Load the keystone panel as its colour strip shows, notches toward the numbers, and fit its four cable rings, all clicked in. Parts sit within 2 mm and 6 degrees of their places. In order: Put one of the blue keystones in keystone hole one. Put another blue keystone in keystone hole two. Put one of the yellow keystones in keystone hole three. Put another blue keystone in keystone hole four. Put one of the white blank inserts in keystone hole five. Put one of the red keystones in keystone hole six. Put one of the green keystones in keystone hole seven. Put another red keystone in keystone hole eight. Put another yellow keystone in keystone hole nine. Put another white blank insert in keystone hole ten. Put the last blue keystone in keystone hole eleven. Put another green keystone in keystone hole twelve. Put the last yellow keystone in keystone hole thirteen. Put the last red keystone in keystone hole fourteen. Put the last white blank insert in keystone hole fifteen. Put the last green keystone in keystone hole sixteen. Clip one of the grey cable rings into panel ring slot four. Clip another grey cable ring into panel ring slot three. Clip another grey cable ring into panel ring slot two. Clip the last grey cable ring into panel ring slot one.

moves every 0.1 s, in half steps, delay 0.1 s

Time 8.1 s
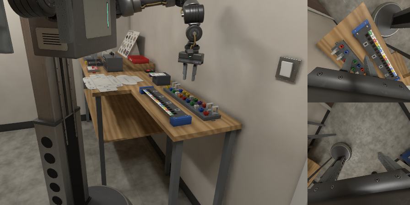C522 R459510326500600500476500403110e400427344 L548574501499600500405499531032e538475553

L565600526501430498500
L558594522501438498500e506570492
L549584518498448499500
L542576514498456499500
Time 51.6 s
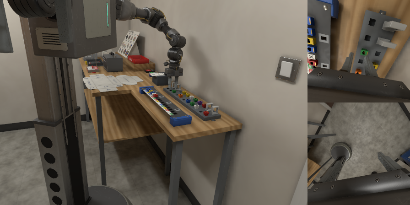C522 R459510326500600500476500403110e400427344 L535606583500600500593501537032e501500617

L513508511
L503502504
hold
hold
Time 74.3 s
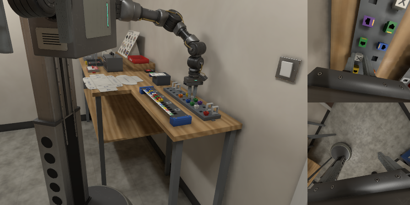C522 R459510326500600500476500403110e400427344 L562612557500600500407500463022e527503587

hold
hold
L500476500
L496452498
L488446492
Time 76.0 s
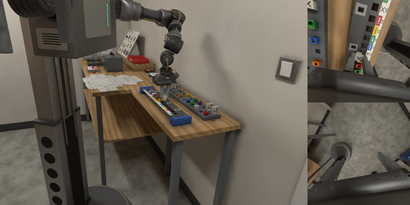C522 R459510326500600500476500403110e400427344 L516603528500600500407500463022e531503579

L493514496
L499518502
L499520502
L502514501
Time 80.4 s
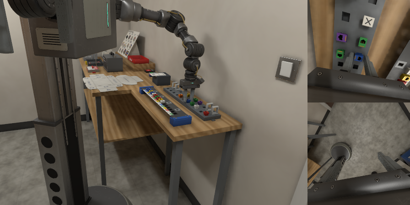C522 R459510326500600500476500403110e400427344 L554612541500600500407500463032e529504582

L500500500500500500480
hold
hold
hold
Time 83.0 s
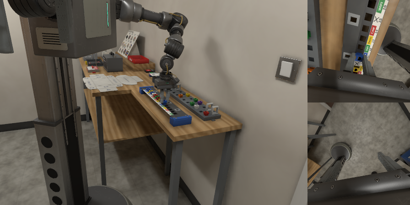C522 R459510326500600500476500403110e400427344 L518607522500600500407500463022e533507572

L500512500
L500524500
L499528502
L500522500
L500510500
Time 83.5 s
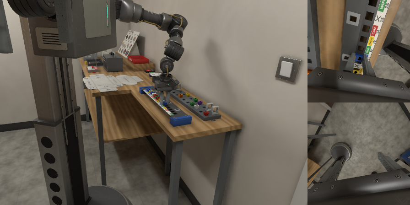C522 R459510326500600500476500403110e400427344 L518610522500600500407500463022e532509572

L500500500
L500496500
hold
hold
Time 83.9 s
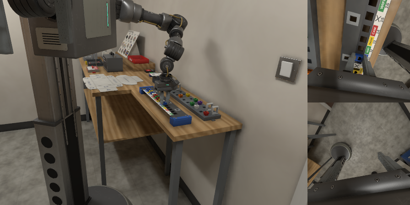C522 R459510326500600500476500403110e400427344 L518610522500600500407500463022e532509572

hold
L500498500500500500510
L500500500
L500498500
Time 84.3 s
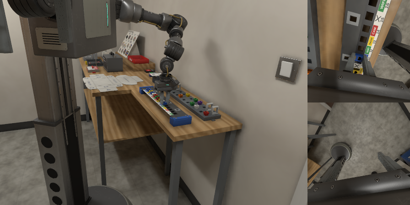C522 R459510326500600500476500403110e400427344 L518610522500600500407500463023e532509572

L500492500
L499478502
L501468503500498500500e505472503
L514470507498486499500e501470512
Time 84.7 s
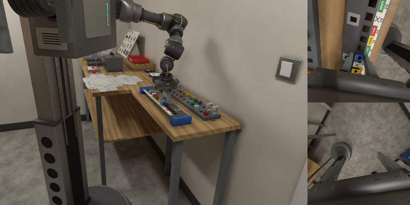C522 R459510326500600500476500403110e400427344 L518607522500600500407500463032e533506573

L530480515496472498500
L557490528493446496500
L582496543492424494500
L598500550493410492500
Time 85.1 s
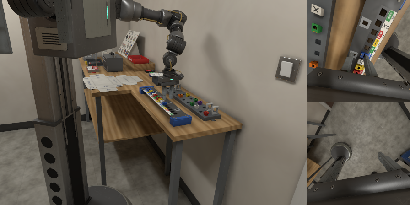C522 R459511326500600500476500403110e400427344 L526603526503600497421500439032e529502582

L601502552492406489500
L602502550495404488500e484496532
L600504550497404487500e494498513
L601508548500408487500
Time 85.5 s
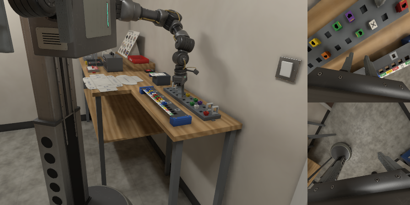C522 R459510327500600500476500403110e400427344 L547604537512599497478500403032e526502589

L593514546502414487500
L569516536503434490500
L545514522502458492500
L520508510500480496500
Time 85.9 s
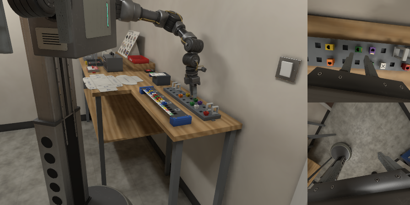C522 R459510326500600500476500403110e400427344 L564606545518598506532500405032e527505586

L505502503501494498500
hold
hold
L500512500
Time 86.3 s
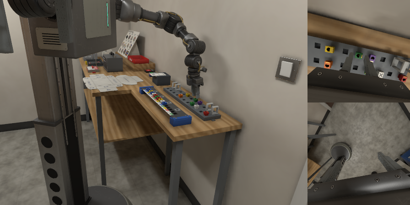C522 R459510326500600500476500403110e400427344 L566607546519598508537500407032e527505585

L500524500
L500526500
L500518500
L498508499
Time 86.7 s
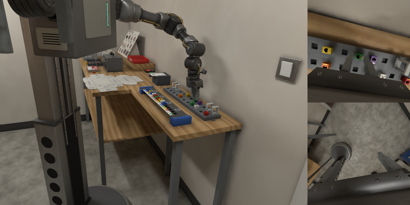C522 R459510326500600500476500403110e400427344 L566611546519598508537500407032e527508584

hold
hold
L500500500500500500480
hold
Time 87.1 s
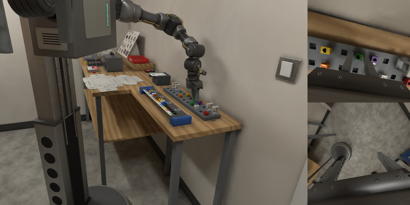C522 R459510326500600500476500403110e400427344 L566612546519598508537500407032e527508584

hold
hold
hold
hold
L500474500
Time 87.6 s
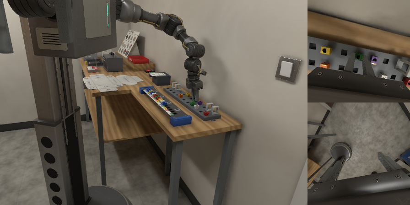C522 R459510326500600500476500403110e400427344 L566612546519598508537500407022e527508584

L498450499500498500500
L488446492500486500500
L469462482500472500500e508478493
L444478464500446500500
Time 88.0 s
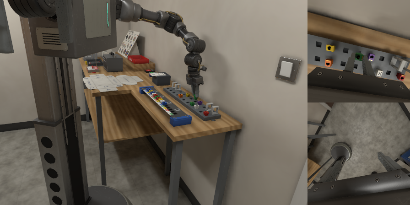C522 R459510327500600500476500403110e400427344 L564603545519598509543500410022e528503585

L423492449502424501500e527500446
L412500439501412503500e533502425
L409500435502408501500e535490415
L405500435502406501500e534480403
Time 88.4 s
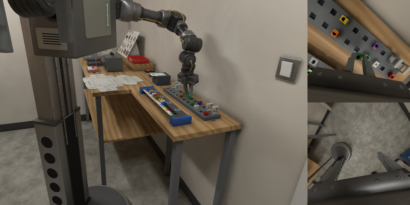C522 R459510326500600500476500403110e400427344 L548601534512598517583500444022e534503572

L402502436502404501500e530474403
L401504438499404502500e521482412
L408506441499410502500e511500432
L429506454499430502500
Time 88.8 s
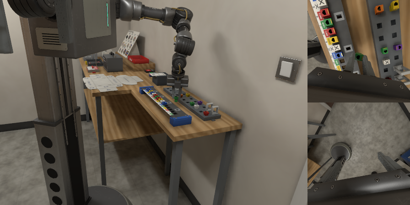C522 R459511326500600500476500403110e400427344 L529602521499598521600499508022e538500554

L452508470499454502500
L476512486499476502500
L491514496
L498518499
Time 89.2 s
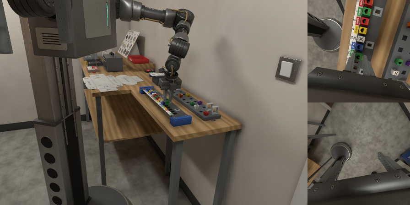C522 R459510326500600500476500403110e400427344 L520604515492598519593500537022e538503551

L498520499500500500500
L500514500
hold
hold
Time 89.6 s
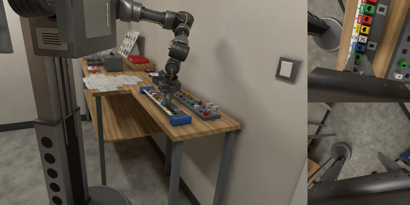C522 R459510326500600500476500403110e400427344 L520607515492598519593500537022e538506551

hold
L500510500
L500522500
L500528500
L500524500
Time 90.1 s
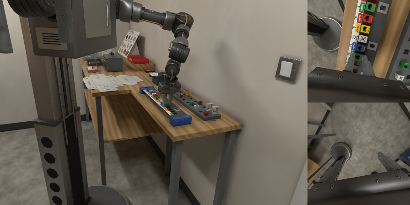C522 R459510326500600500476500403110e400427344 L520609516492598519593500537022e537508550

L500510500
L500500500
L500496500
hold
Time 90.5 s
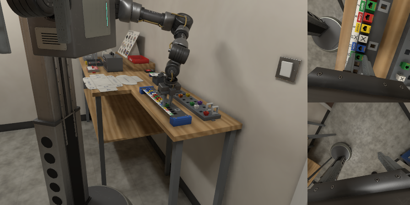C522 R459511326500600500476500403110e400427344 L520609515492598519593500537022e537508550

hold
hold
L500498500500500500510
L500500500
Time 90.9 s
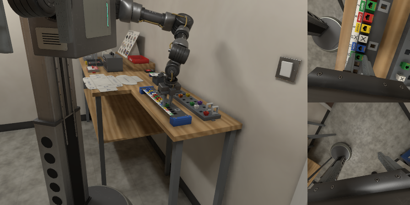C522 R459510326500600500476500403110e400427344 L520609515492598519593500537022e537508550

L500498500
L500492500
L500478500
L501468503500502500500
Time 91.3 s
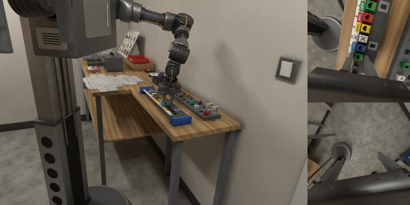C522 R459510326500600500476500403110e400427344 L520608515492598519593500537032e538507551

L508470511500510500500e505470509
L518480527500522500500e503470517
L535490551500542500500
L551498572500560500500
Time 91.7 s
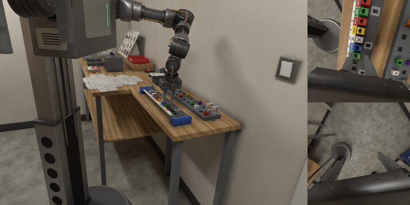C522 R459510326500600500476500403110e400427344 L523603519495598520596500526032e538501555

L560500586500574500500
L566500593500580500500
L566500593500580500500
L566500593500580500500e462492604
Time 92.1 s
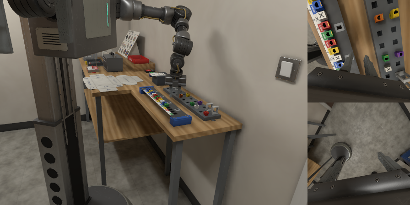C522 R459510326500600500476500403110e400427344 L536603537505598520597500474032e534497572

L567500591500582500500e450504616
L566504593500582500500e442510608
L565512590501580498500e446502592
L558518582499572497500
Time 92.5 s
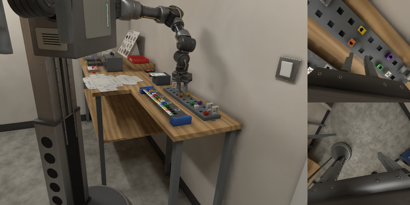C522 R459510326500600500476500403110e400427344 L549603556515598514567501426032e523497594

L542518559498554499500
L527514536500536500500e472516533
L513508515501518498500
L504502504
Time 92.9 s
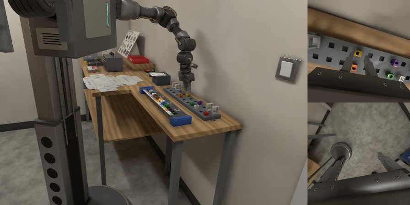C522 R459510327500600500476500403110e400427344 L557607567519598508538500407032e517499601

hold
hold
L498514499
L498524499
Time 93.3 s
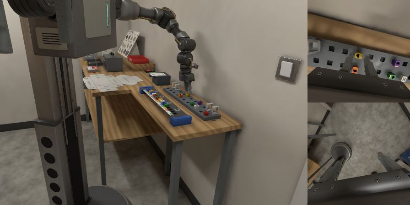C522 R459510326500600500476500403110e400427344 L558607567520598508537500407032e518500601

L500526500
L502516501
L500510500
L498502499
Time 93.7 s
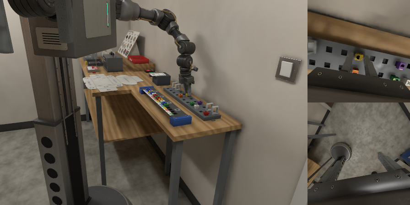C522 R459510326500600500476500403110e400427344 L558612567519598508537500407032e518502600

hold
L500498500500500500480
hold
hold
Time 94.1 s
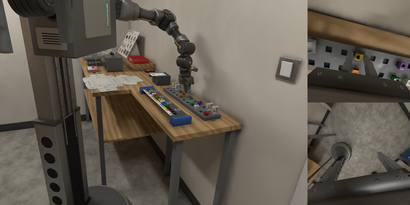C522 R459510326500600500476500403110e400427344 L557612567519598508537500407032e518502600

hold
hold
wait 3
L500474500
L498450499
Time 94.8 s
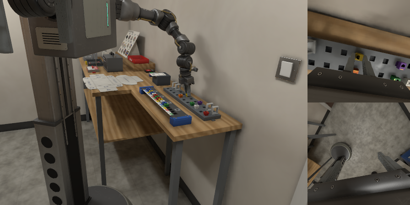C522 R459510326500600500476500403110e400427344 L557611567519598508537500407022e518501601

L495440493500494500500
L486448482499484502500
L478460463500470500500
L466474443502456501500e536492455
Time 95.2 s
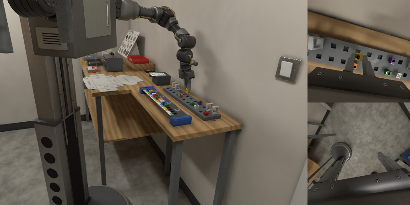C522 R459510327500600500476500403110e400427344 L556600565519598509544499410022e518496601

L456488422502442501500e551498434
L447496409499430502500e557506412
L441500402499424502500e558510397
L440500404502424501500e557500385
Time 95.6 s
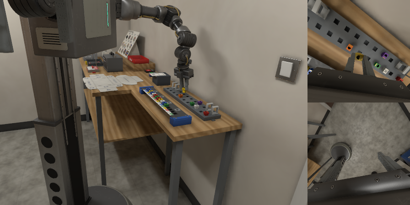C522 R459510326500600500476500403110e400427344 L546598548513598516578499437022e529497585

L440500401500422500500e550492380
L440500404500422500500e540492384
L440502404499424502500e529496387
L441504406499424502500e520500396
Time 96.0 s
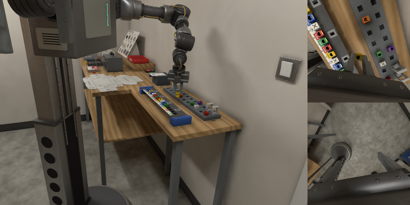C522 R459510326500600500476500403110e400427344 L534598528503598521599500487022e538496560

L450514420500434500500e510516416
L458522432500444500500e504526437
L472524453499462502500
L483520471499476502500
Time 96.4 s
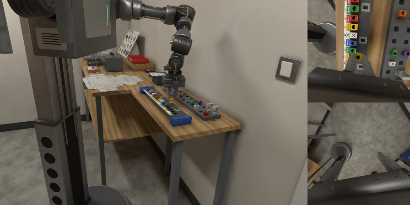C522 R459510326500600500476500403110e400427344 L525600513495598521596500527022e539498548

L493516488
L496516498498496499500
L500518500
L502520501
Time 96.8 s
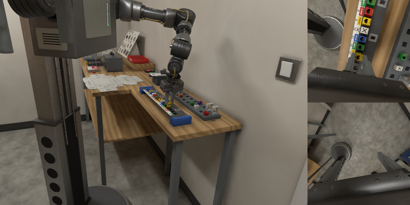C522 R459510326500600500476500403110e400427344 L522604509492598519593500537022e539503545

L500514500
hold
hold
hold
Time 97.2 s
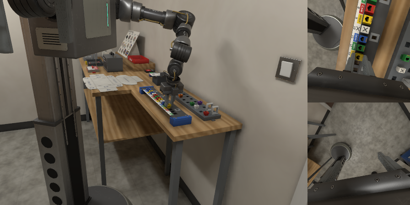C522 R459510326500600500476500403110e400427344 L523607509492598519593500537022e538505544

L500510500
L500522500
L500528500
L500524500
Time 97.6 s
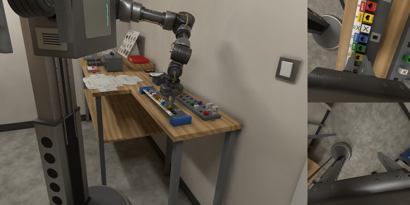C522 R459510326500600500476500403110e400427344 L523609510492598519593500537022e538507544

L500512500
L500500500
L500498500
hold
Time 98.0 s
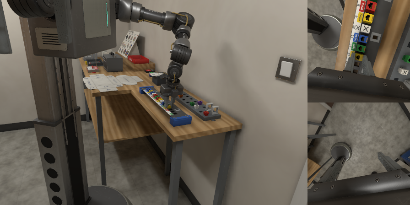C522 R459511326500600500476500403110e400427344 L523609510492598519593500537022e538507544

hold
hold
L500500500500500500510
hold
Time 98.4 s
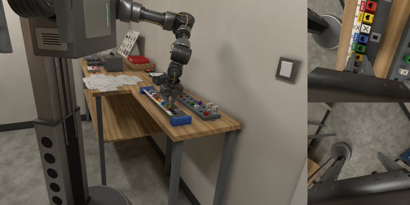C522 R459510326500600500476500403110e400427344 L523609510492598519593500537022e538507544

L500498500
L500494500
L500480500
L502468501
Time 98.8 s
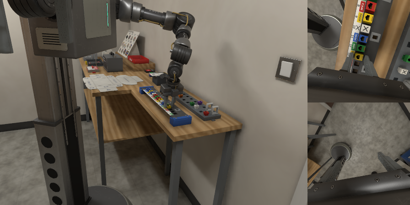C522 R459510326500600500476500403110e400427344 L523608509492598519593500537032e538506544

L513468497498500499500
L528478494496500498500
L553490488495500497500
L578496483492500498500e502482505
